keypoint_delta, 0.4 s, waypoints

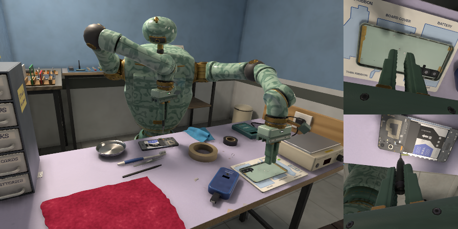R -19 309 821, 0 100 -1, -68 -1 -73, 11. L 353 366 608, 4 99 -11, -88 -2 -47, 12. Base. Camera 419, 2 34 94, 100 -5 0

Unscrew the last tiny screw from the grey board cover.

R499493500493500491508501508 B500500500
